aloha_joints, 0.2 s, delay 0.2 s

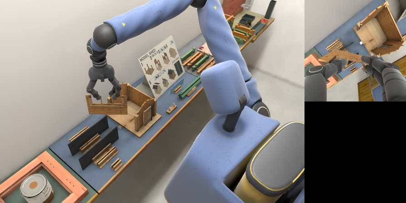R joints 137 6 -106 103 -69 44 -54, 600 160 298, -1 -1 -100, -47 -88 1, 45, tips 0 -36 176, 15 25 176, -15 39 178. Torso joints 507. Base. Camera -148 535 1066, 53 -47 -70, -65 -76 2
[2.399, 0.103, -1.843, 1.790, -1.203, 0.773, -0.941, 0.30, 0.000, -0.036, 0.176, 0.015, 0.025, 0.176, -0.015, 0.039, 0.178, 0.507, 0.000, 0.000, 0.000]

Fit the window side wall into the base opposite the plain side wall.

[2.394, 0.181, -1.871, 1.833, -1.213, 0.766, -0.688, 0.20, 0.000, -0.026, 0.174, 0.015, 0.025, 0.176, -0.015, 0.023, 0.175, 0.507, 0.000, 0.000, 0.000]
